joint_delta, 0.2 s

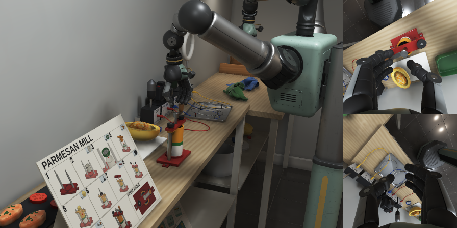R joints -11 137 5 97 -71 44 -42, 456 -500 320, 0 1 -100, -90 44 0, 24, tips 0 -22 144, 23 20 146, 0 20 146, -23 19 146. L joints 135 49 -123 121 -74 31 48, 437 236 229, -7 -9 -99, 34 94 -11, 30, tips 0 25 145, 23 -23 146, 0 -23 147, -23 -23 147. Torso joints 752. Base. Camera -343 1678 697, 46 -83 -30, -87 -50 5

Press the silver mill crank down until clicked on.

R498500501499501499501501t500500500i500499500m500500500r500499500 L519511475524481452492500t500500500i500500500m500500500r500500500 T501 B500500500
